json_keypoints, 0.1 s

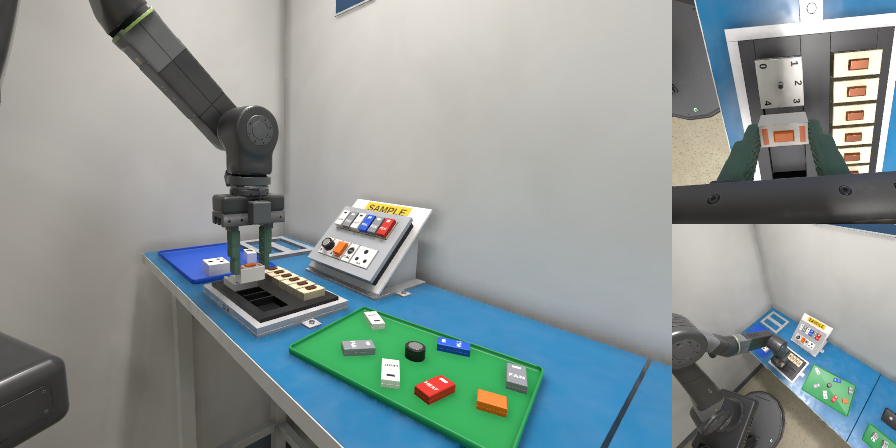R 408 -222 71, 0 0 -100, 90 -43 0, 43. Camera -59 -587 248, 90 40 -17, 41 -91 4
{"arm": {"points": [408.2, -222.5, 191.3, 380.0, -208.8, 71.3, 436.8, -236.0, 71.3]}}

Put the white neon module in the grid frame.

{"arm": {"points": [408.0, -222.7, 190.3, 384.2, -211.1, 70.3, 432.1, -234.0, 70.3]}}
